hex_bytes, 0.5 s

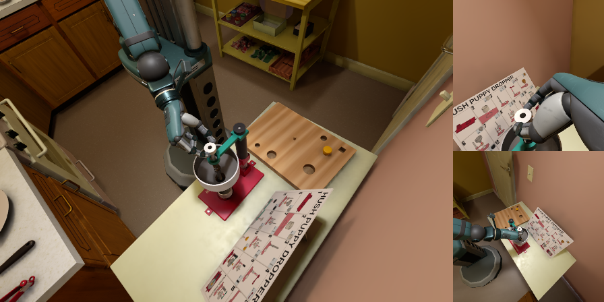R -99 460 296, 72 64 -26, -33 -2 -94, 14, tips 16 26 124, 15 66 125, 7 45 62. Base. Camera 788, -10 85 52, 99 11 0

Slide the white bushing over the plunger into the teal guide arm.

6EF7CD8AE800800800FFF8048847D78187777CB80080080E800800800
